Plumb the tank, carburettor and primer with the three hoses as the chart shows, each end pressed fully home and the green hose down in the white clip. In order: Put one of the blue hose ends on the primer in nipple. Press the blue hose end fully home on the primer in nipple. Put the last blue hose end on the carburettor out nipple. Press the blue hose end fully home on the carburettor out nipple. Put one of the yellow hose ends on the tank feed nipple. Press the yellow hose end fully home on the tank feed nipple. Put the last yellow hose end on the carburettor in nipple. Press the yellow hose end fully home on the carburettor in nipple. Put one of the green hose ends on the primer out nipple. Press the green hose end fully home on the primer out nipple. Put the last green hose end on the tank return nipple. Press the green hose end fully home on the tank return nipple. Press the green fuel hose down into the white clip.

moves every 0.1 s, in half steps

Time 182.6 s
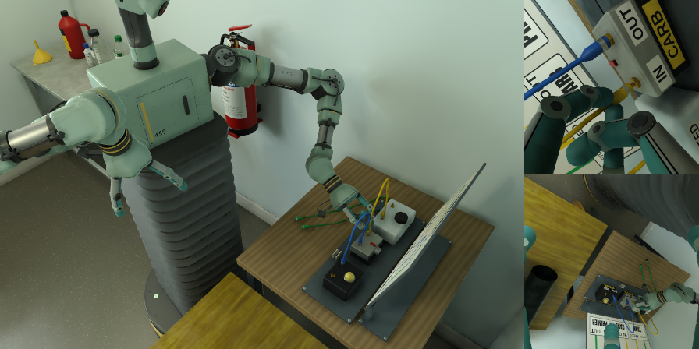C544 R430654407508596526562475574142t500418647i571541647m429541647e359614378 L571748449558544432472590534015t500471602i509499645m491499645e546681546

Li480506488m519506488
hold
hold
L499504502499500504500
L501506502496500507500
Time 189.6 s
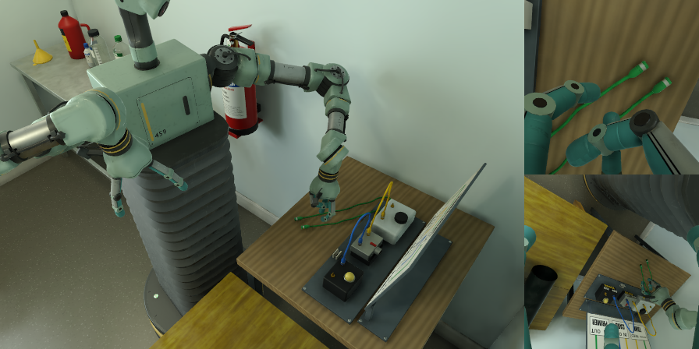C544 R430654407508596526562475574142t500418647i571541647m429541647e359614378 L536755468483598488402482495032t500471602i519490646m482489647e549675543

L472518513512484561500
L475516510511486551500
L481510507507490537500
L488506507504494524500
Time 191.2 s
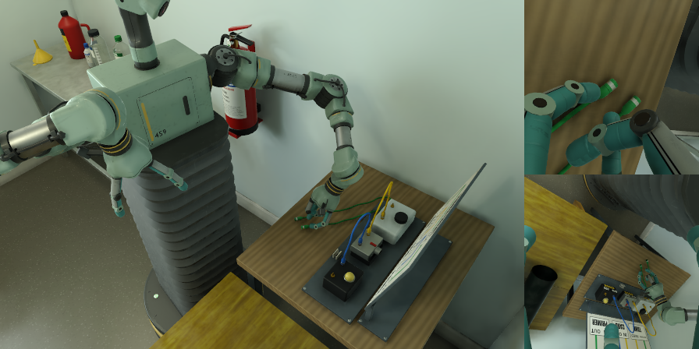C544 R430654407508596526562475574142t500418647i571541647m429541647e359614378 L528764469453588493413452486032t500471602i519490646m482489647e548682537

L484532498500502500500
L490526499
L494518500
L496510501
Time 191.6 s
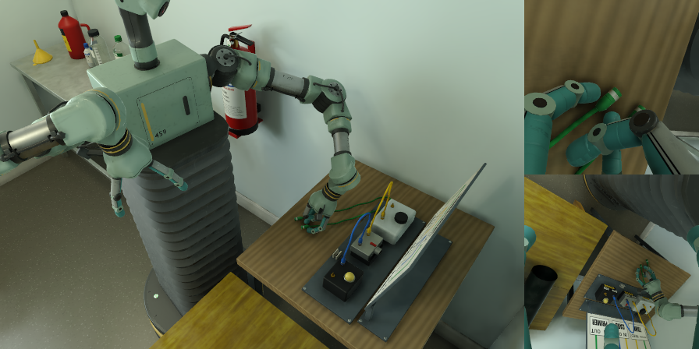C544 R430654407508596526562475574142t500418647i571541647m429541647e359614378 L526769469453588493413452487031t500471602i519490646m482490646e546685536

L498504501
Li499498501m500498501
Li499497502m500496501
Li499496503m499495502
Li500494503m499493502
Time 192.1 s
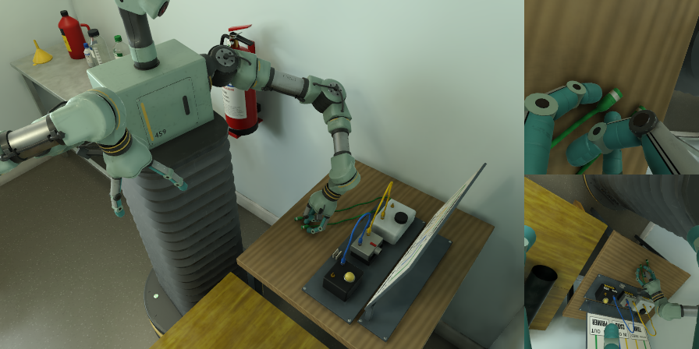C544 R430654407508596526562475574142t500418647i571541647m429541647e359614378 L526769468453588493413452487030t500471602i517491646m482491646e546685536

Li490502502m510501502
Li485505500m516503500
Li485505499m516503500
Li483507496m517504498
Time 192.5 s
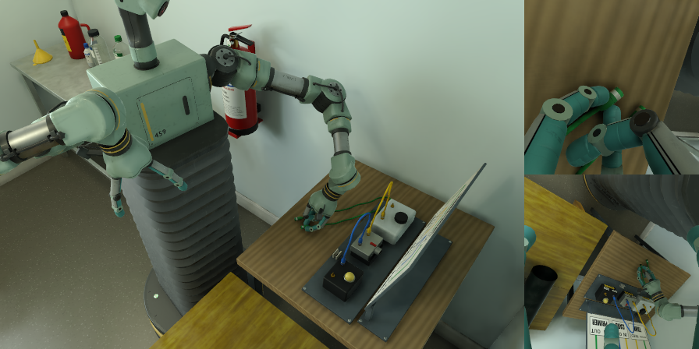C544 R430654407508596526562475574142t500418647i571541647m429541647e359614378 L526768469453588493413452487019t500471602i510495649m488494649e547685536

L495506503i483506493m520504494
Li482504489m521503490
Li488496493m518498490
hold
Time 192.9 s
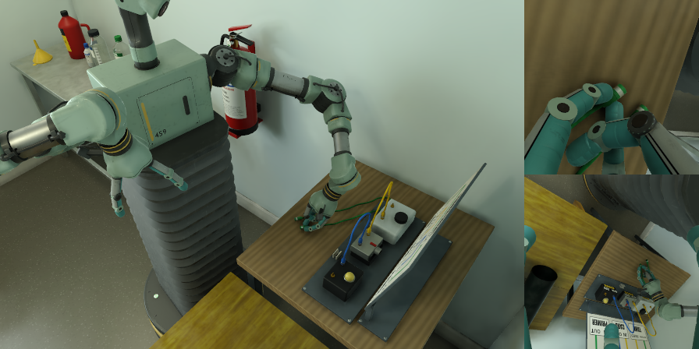C544 R430654407508596526562475574142t500418647i571541647m429541647e359614378 L526769469453588493413452487017t500471602i512498649m491498649e546685535

hold
hold
hold
L496502501
L494502500500498500500
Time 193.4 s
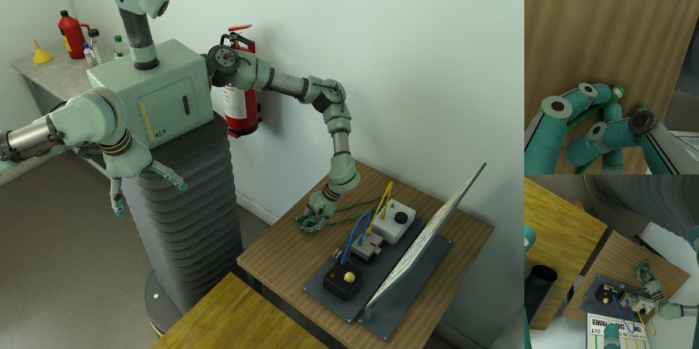C544 R430654407508596526562475574142t500418647i571541647m429541647e359614378 L526769469453588493413452487018t500471602i512497648m491496648e546685535

L490500499
L485500500500496500500
L478500496500494500500
L471500492500490500500
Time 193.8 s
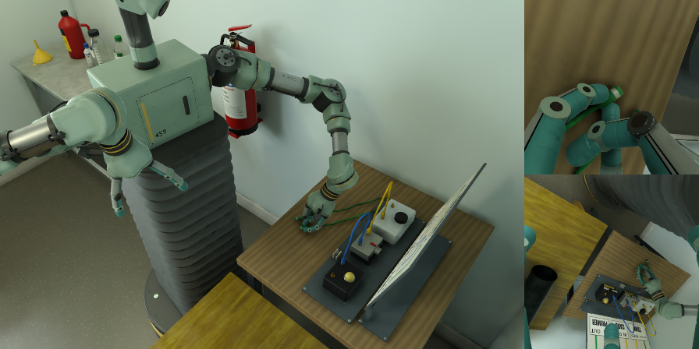C544 R431654407508596526562475574142t500418647i571541647m429541647e359614378 L524769468453588492414452484019t500471602i513495649m492494648e546685536

L464498486500488500500
L458498480500486500500
L453498473500484500500
L450498464500484500500
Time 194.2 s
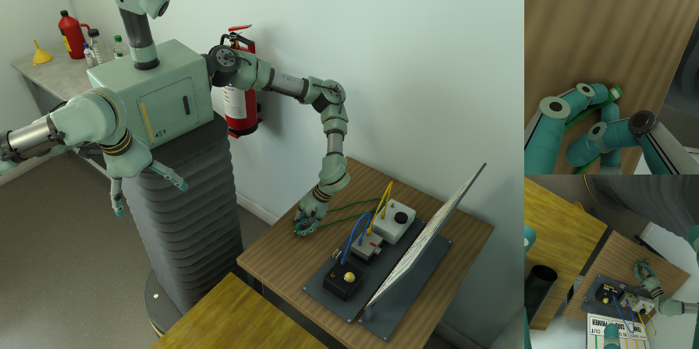C544 R430654407508596526562475574142t500418647i571541647m429541647e359614378 L518768464454588488415453477019t500471602i513495649m492494648e546686536

L447500457500486500500
L447500450500486500500i495501497m499502498
L446500446500486500500i492501495m499503497
L447498442500488500500i488501493m500504495
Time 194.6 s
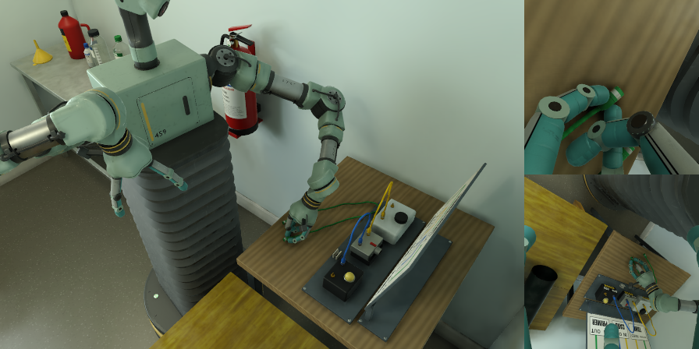C544 R430654407508596526562475574142t500418647i571541647m429541647e359614378 L509769456455588484417453470020t500471602i511495647m488496647e545689530

L450496441500490500500i487501493m503503495
L452496441498492499500i487500494m508501495
L452498441498492499500i488500496m514500496
L453498444i489500497m520499496
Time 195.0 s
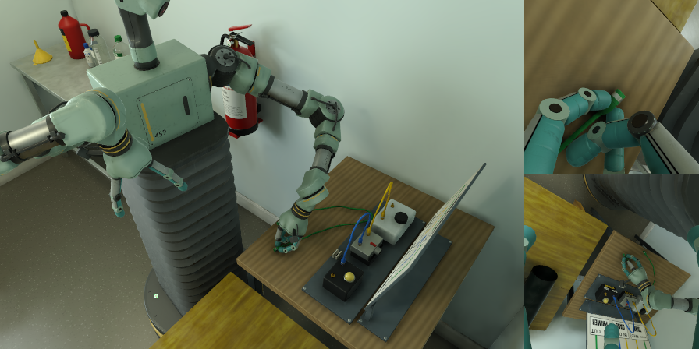C544 R430654407508596526562475574142t500418647i571541647m429541647e359614378 L501769445456588482419452466019t500471602i508494646m486495647e543692521

L455496444500494500500
L458496447i500501500m505500499
L460498448500496500500i499503499m507502497
L462500450i497504497m509502495
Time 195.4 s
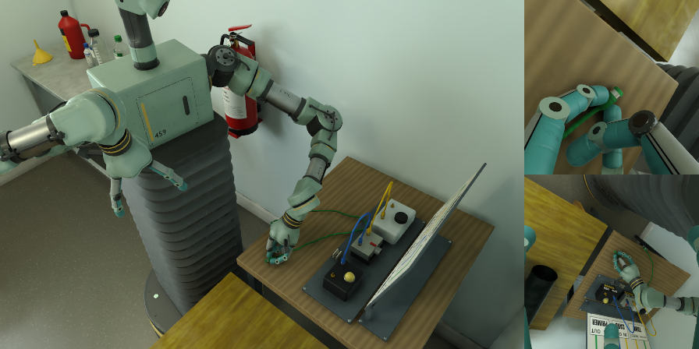C544 R430654407508596526562475574142t500418647i571541647m429541647e359614378 L494769436457588481420453464020t500471602i512495648m489495648e541694512

L464498451i494504496m511503494
L464498451500498500500i490503495m512502494
L464496451i487501494m512502494
L463498453i483499493m512501495
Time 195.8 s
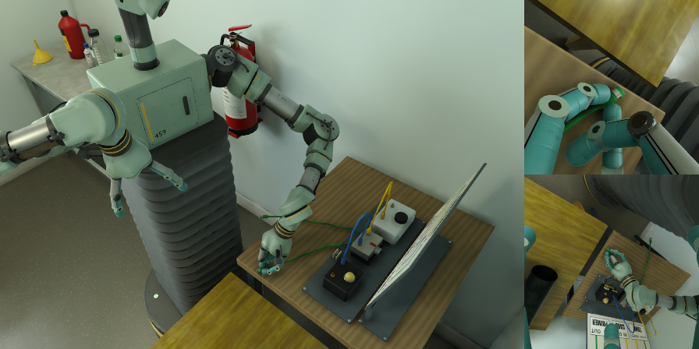C544 R430654407508596526562475574142t500418647i571541647m429541647e359614378 L488769427457588481420453463018t500471602i512497647m491496646e537696503

L466496456
L470498459
L472498465i497500500m501499501
L476500473498498499500i497500500m502499500
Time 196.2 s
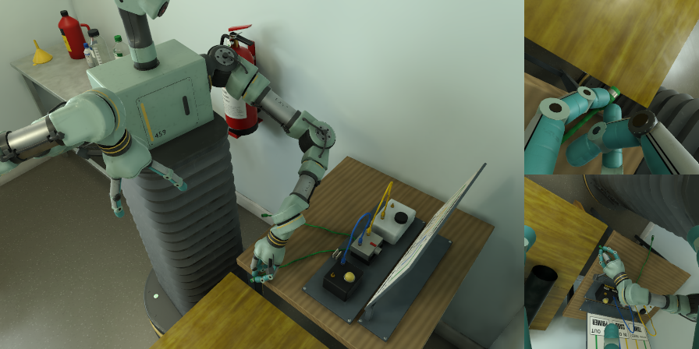C544 R430654407508596526562475574142t500418647i571541647m429541647e359614378 L483769419457588481420453463018t500471602i509494647m490495647e534697495

L484498481i496501500
L491498489i496502499m504499499
Li496503498m505500498
Li499502498
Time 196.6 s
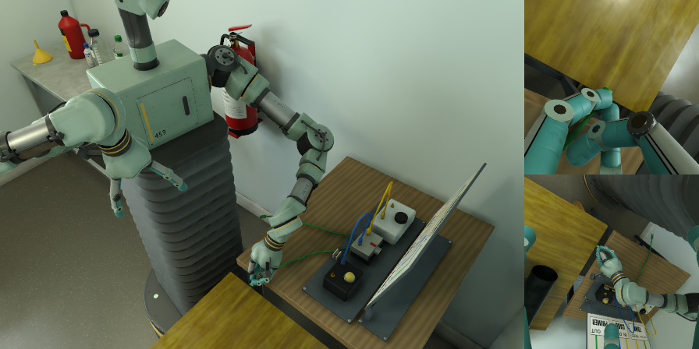C544 R430654407508596526562475574142t500418647i571541647m429541647e359614378 L481769417457588480420453463014t500471602i507496647m493494647e532697492

Li501500499m500501499
Li502499500m499501500
hold
hold
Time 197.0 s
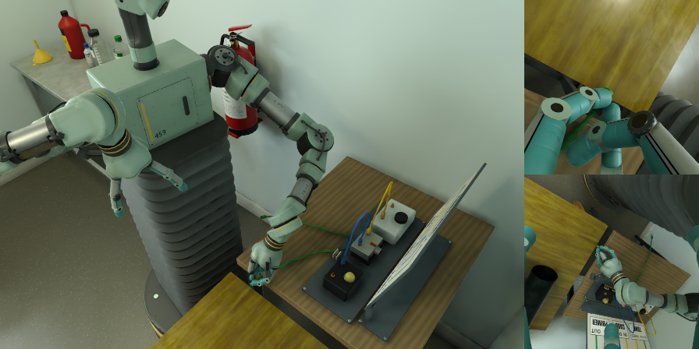C544 R430654407508596526562475574142t500418647i571541647m429541647e359614378 L481769417457588480420452463016t500471602i508496646m492495646e532697492

hold
hold
hold
L499496502
L499494502
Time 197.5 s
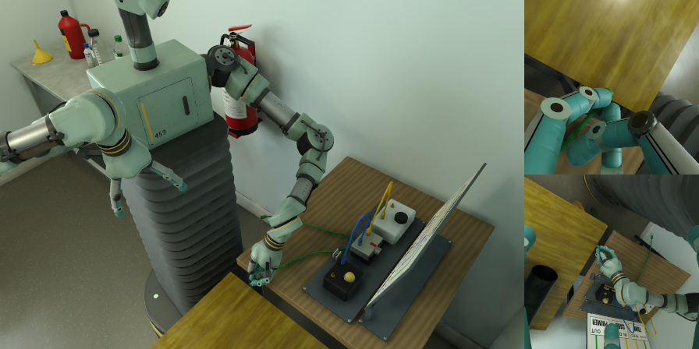C544 R430654407508596526562475574142t500418647i571541647m429541647e359614378 L481769417457588480420452463016t500471602i509496646m492495646e532697492

hold
L501494504
hold
hold
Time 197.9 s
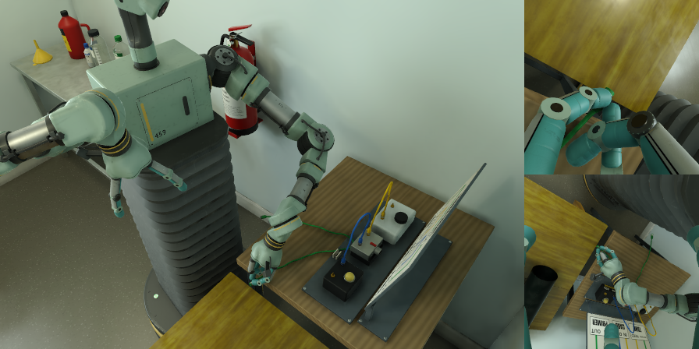C544 R430654407508596526562475574142t500418647i571541647m429541647e359614378 L482768417457588480420452463016t500471602i509496646m492495647e532697492

hold
hold
hold
hold
hold
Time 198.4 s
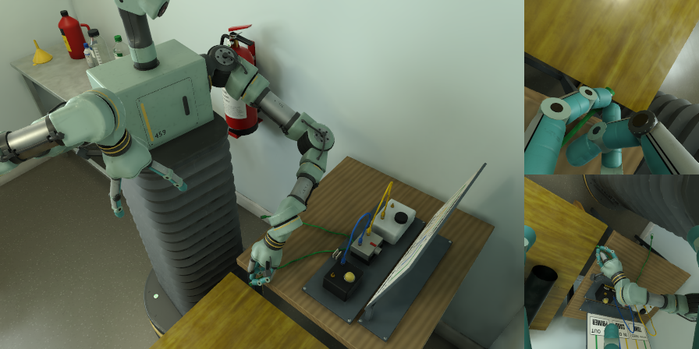C544 R430654407508596526562475574142t500418647i571541647m429541647e359614378 L482768417457588480420452463016t500471602i509496646m492495647e532697493

hold
hold
Li510494500m490494500
Li511493500m488493500
hold
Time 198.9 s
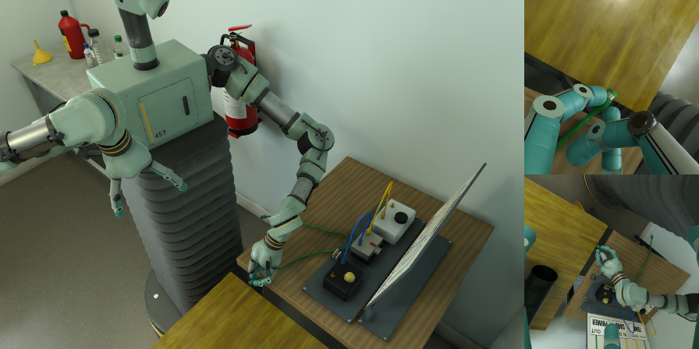C544 R430654407508596526562475574142t500418647i571541647m429541647e359614378 L482768417457588480420452463026t500471602i515492646m486492646e532697493

hold
hold
hold
hold
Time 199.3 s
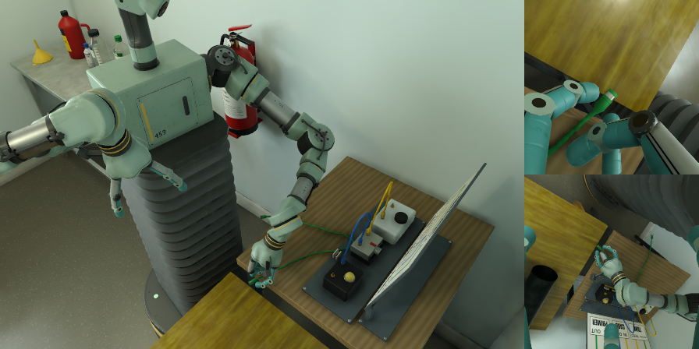C544 R430654407508596526562475574142t500418647i571541647m429541647e359614378 L482768417457588480420452463034t500471602i519489646m480488647e532697493

hold
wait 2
L501498502506498502500
L503500503510496501500
L505504503521492499500
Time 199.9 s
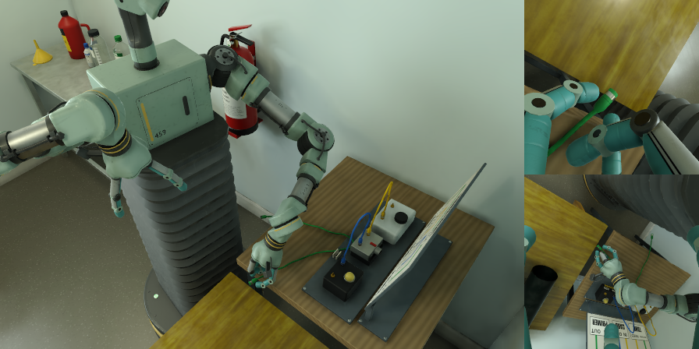C544 R430654407508596526562475574142t500418647i571541647m429541647e359614378 L482768417457588481421453461034t500471602i519489646m480488647e532697492

L505506503526490497500
L506506502525488499500
L503504503519492499500
L501502502513494499500
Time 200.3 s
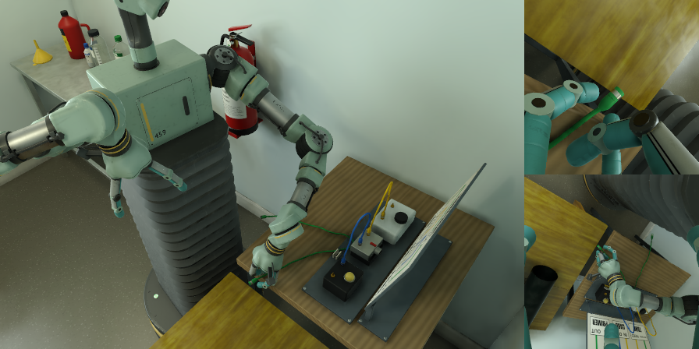C544 R430654407508596526562475574142t500418647i571541647m429541647e359614378 L483770418458591491423460450034t500471602i519489646m480488647e530695486

hold
hold
hold
Li491505500m508505500
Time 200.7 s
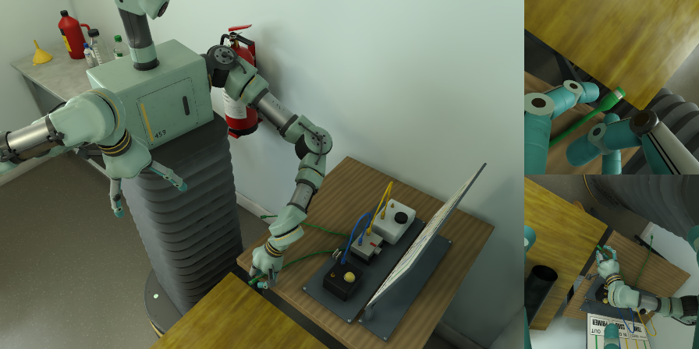C544 R430654407508596526562475574142t500418647i571541647m429541647e359614378 L483770418459591494424462448034t500471602i519489646m480488647e530694485

Li480511494m520512494
Li481511493m519511493
Li485509492m516509492
Li477509486m524509486
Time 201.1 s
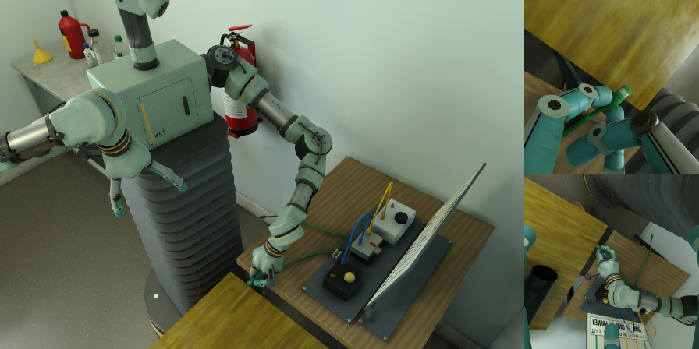C544 R430654407508596526562475574142t500418647i571541647m429541647e359614378 L483770418459591494424462448018t500471602i510499645m489498645e530694485

Li477506487m523507487
hold
Li478502488m523503488
hold
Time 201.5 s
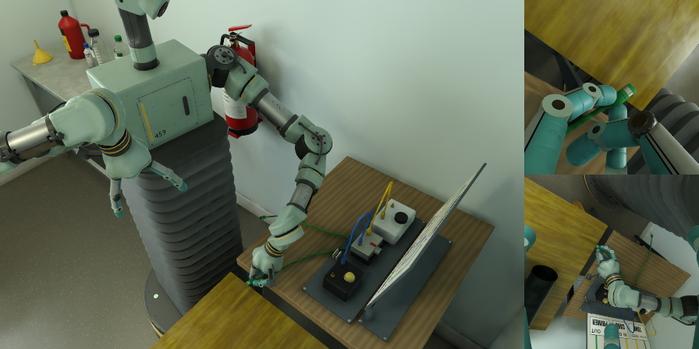C544 R430654407508596526562475574142t500418647i571541647m429541647e359614378 L483770418459591494424462448017t500471602i510502644m490501645e530694485

hold
hold
L501494502
L501488502
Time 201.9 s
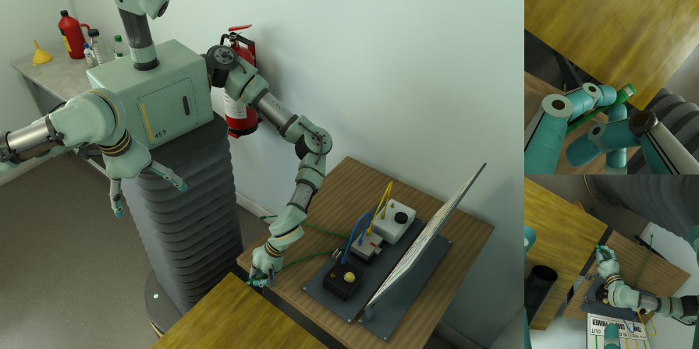C544 R430654407508596526562475574142t500418647i571541647m429541647e359614378 L483770418459591494424462448017t500471602i510502644m490501645e530694485

L501478502
L503470503
L505458503499502498500
L510450503499504496500
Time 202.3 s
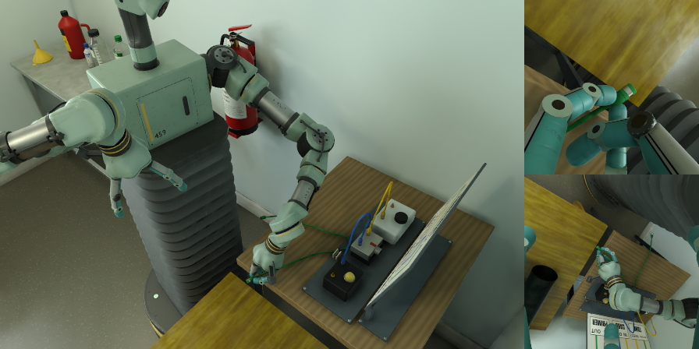C544 R430654407508596526562475574142t500418647i571541647m429541647e359614378 L484766418459591493424462448017t500471602i510502644m490501645e532692485

L518444501500510492500
L531440500502516486500
L543440501502524478500
L554440500503532472500
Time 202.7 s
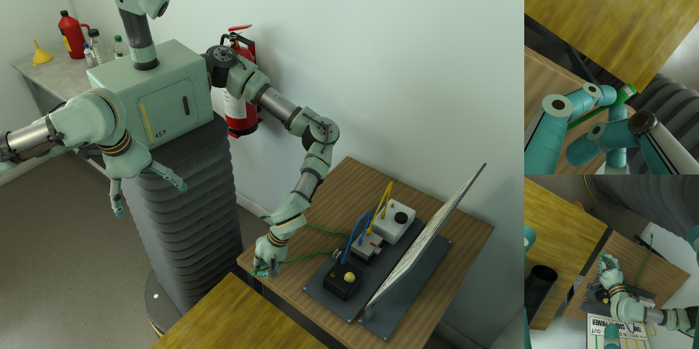C544 R430654407508596526562475574142t500418647i571541647m429541647e359614378 L488756418466594497417468455017t500471602i510502644m490501645e535683483

L560442500503538466500
L565444499502540461500
L565448499499542456500
L562456500494542453500
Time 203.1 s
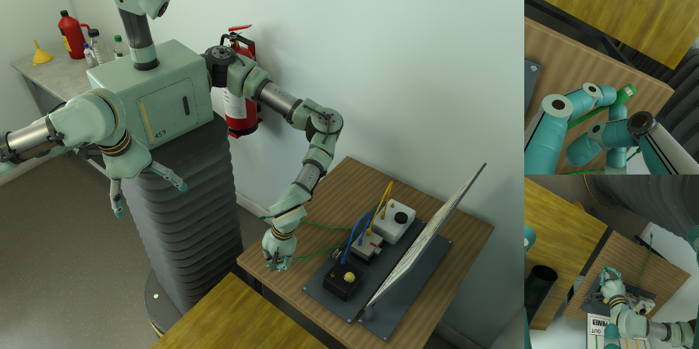C544 R430654407508596526562475574142t500418647i571541647m429541647e359614378 L500747418487599503404488475017t500471602i510502644m490501645e536672478

L558466499489542447500
L556476501484544444500
L553484502481544441500
L553488504479546440500
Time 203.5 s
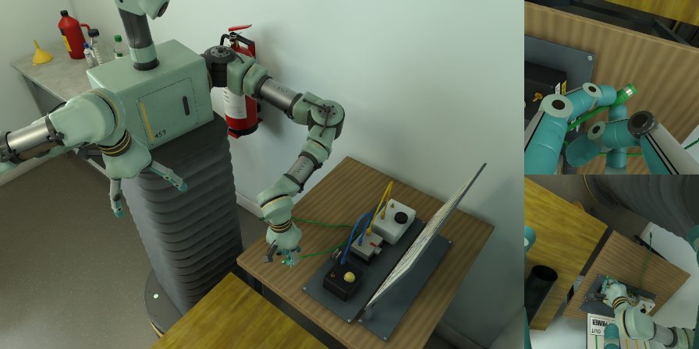C544 R430654407508596526562475574142t500418647i571541647m429541647e359614378 L511743417519598495402519501017t500471602i510502644m490501645e536666477

L553490504477544440500
L553492504475546439500
L551494503475546439500
L551494503475546439500e512552540
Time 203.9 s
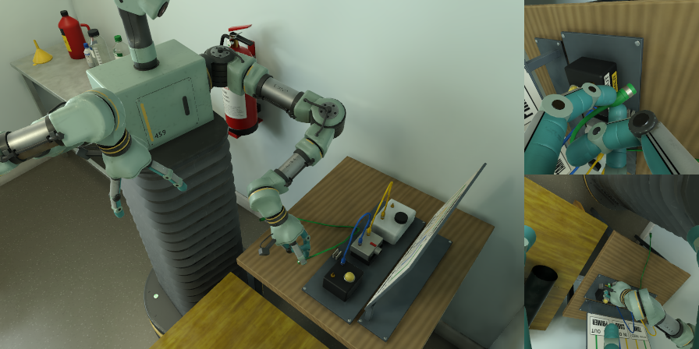C544 R430654407508596526562475574142t500418647i571541647m429541647e359614378 L521742416548583473418554520017t500471602i510502644m490501645e538667480

L553494502475546439500e513576559
L553494504475544439500e514590578
L553496502476540444500e513574576
L550498499478536451500e511546559
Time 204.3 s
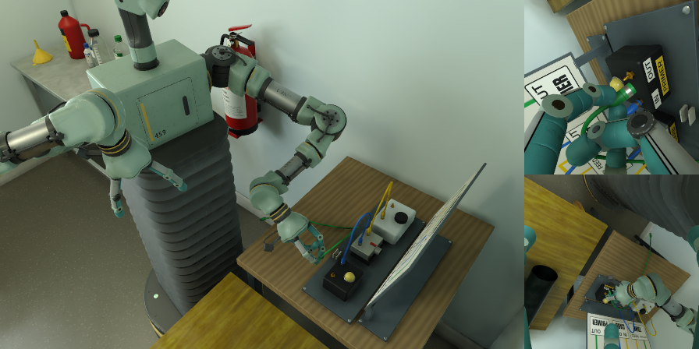C544 R430654407508596526562475574142t500418647i571541647m429541647e359614378 L530740416563558448449581529017t500471602i510502644m490501645e541680491

L543506495484530460500e507526541
L536510489489522470500e503522528
L526514486495514482500
L520514487
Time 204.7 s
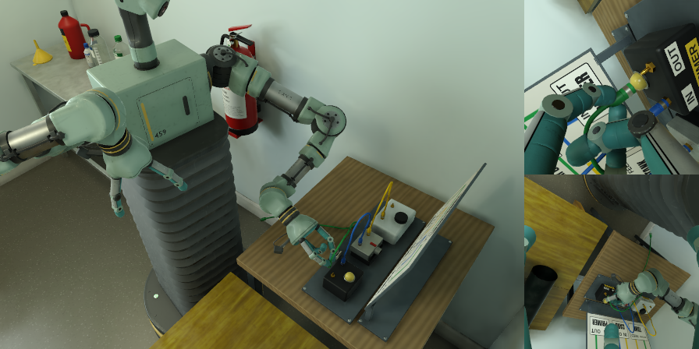C544 R430654407508596526562475574142t500418647i571541647m429541647e359614378 L537742414564541435470591528017t500471602i510502644m490501645e542684497

L511510491
L506506493498500499500
L502502499
hold
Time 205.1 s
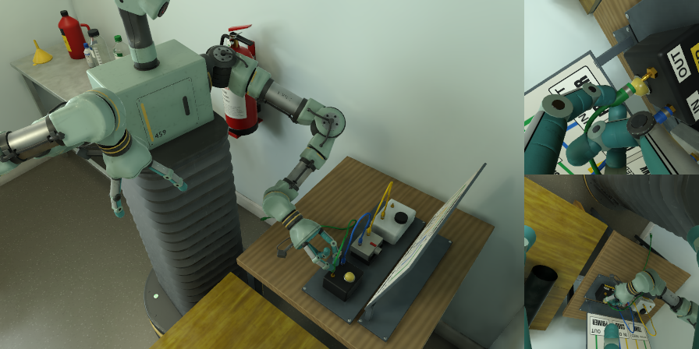C544 R430654407508596526562475574142t500418647i571541647m429541647e359614378 L539744412564540434472592528017t500471602i510502644m490501645e541685497

hold
hold
hold
hold
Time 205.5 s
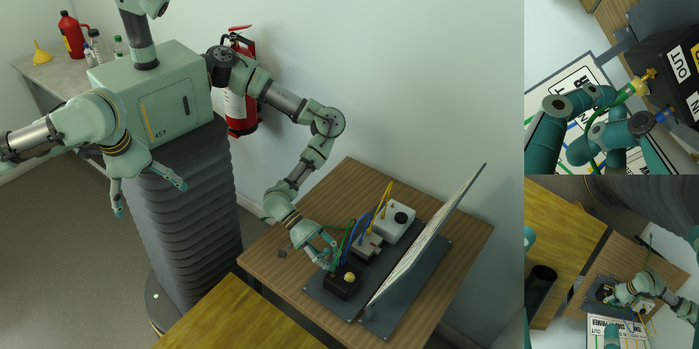C544 R430654407508596526562475574142t500418647i571541647m429541647e359614378 L539744412564540434471592528017t500471602i510502644m490501645e541685497

L499500502
L499504502502500501500
L502508501
L502510501504500501500
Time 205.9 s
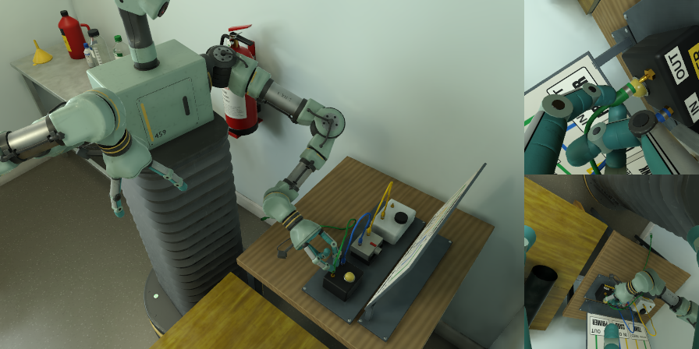C544 R430654407508596526562475574142t500418647i571541647m429541647e359614378 L539745412564540434471592528017t500471602i510502644m490501645e541685497

L502512501
L499512502
L498512501
L497512503
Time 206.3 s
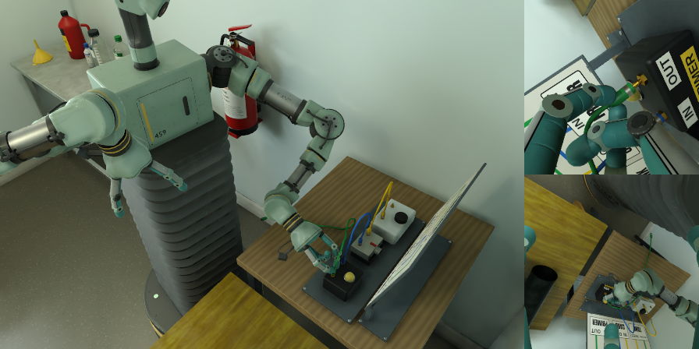C544 R430654407508596526562475574142t500418647i571541647m429541647e359614378 L540747412564541435471591529017t500471602i510502644m490501645e540686496

L497512503
hold
L499510504
L499508504501500502500
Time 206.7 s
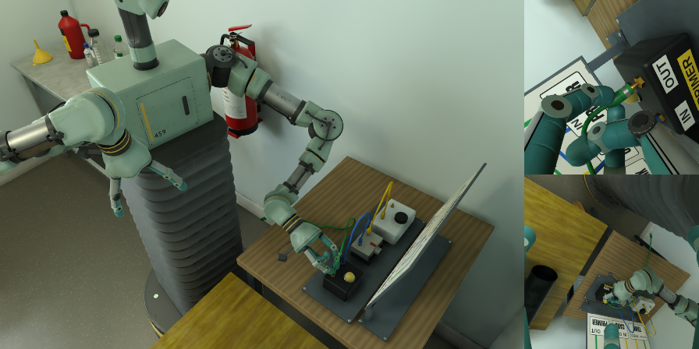C544 R430654407508596526562475574142t500418647i571541647m429541647e359614378 L539748412564540435472591529017t500471602i510500645m490499646e540687496

hold
hold
hold
hold
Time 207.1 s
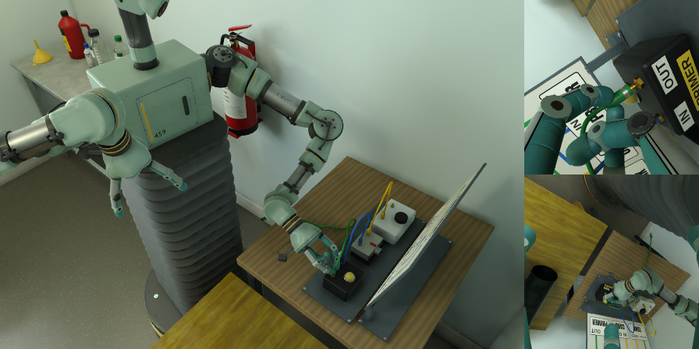C544 R430654407508596526562475574142t500418647i571541647m429541647e359614378 L539748412564541435471591529017t500471602i510499645m490498646e540687496

hold
L499510504
L497512505
L496516507e496502493
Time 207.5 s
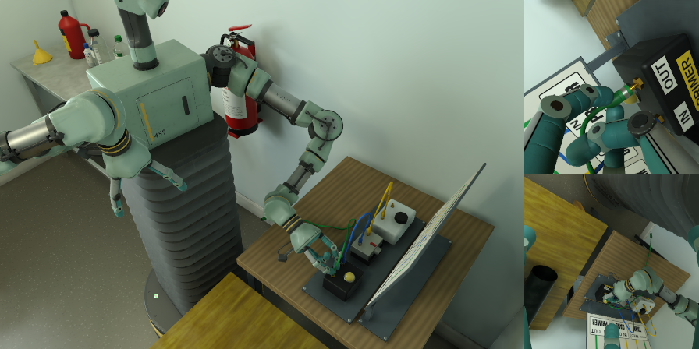C544 R430654407508596526562475574142t500418647i571541647m429541647e359614378 L539748412564541435471591529017t500471602i510499645m490498646e540687496

L496518507
hold
hold
hold
